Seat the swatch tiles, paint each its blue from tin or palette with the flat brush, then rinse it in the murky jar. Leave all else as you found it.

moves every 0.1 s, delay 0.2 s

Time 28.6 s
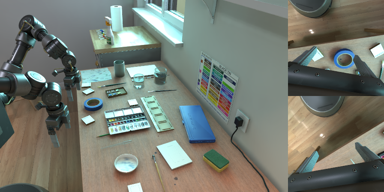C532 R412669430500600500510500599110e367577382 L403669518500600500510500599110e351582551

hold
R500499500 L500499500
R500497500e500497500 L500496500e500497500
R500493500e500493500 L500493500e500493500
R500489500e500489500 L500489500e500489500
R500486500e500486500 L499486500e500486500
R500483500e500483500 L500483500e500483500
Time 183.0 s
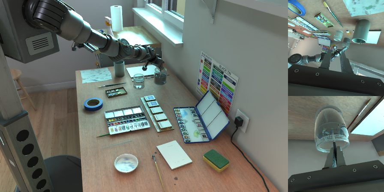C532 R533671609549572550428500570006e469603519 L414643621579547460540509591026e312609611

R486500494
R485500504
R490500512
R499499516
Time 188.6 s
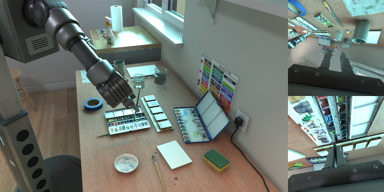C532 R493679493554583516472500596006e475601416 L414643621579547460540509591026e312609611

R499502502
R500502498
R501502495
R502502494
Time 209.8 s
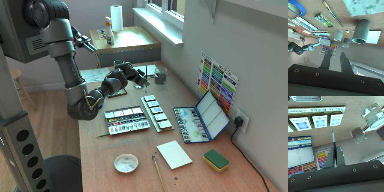C532 R505660530558564550445486582006e435636436 L414643621579547460540509591026e312609611

R476524452490516501500
R480520461491513502500
R486515472493510502500
R493509485
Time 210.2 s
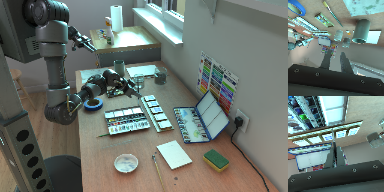C532 R495669510565570530463495593006e413638434 L414643621579547460540509591026e312609611

R498504495
hold
hold
hold
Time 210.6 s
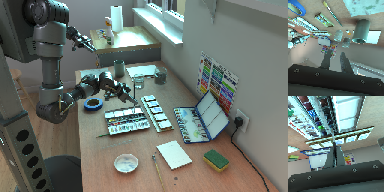C532 R490672503566572520472500596006e405638438 L414643621579547460540509591026e312609611

hold
hold
R501500501
hold
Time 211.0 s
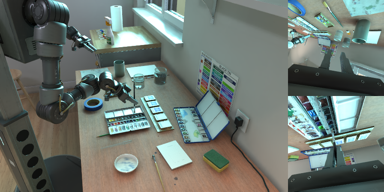C532 R491673503566572520472500596006e405638438 L414643621579547460540509591026e312609611

hold
hold
R504506501
R507513503
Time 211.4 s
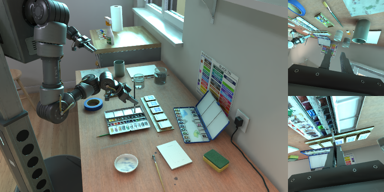C532 R491673503566572520472500596006e405638438 L414643621579547460540509591026e312609611

R506515502
R502513501
R501508499
R500503498
